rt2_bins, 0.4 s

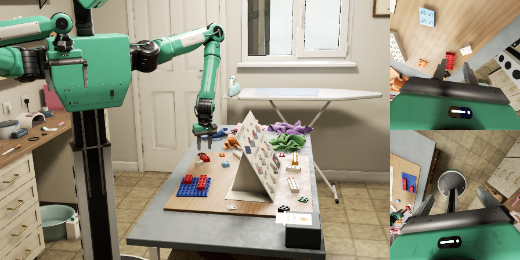R 403 -130 1348, 0 0 -100, 0 -100 0, 110. L 80 511 936, -15 1 -99, -13 -99 1, 42. Base. Camera 1979 -308 1604, -89 36 -27, 39 92 -3

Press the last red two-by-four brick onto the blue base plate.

0 128 128 128 128 128 128 0 101 142 104 129 131 137 158 128 128 128
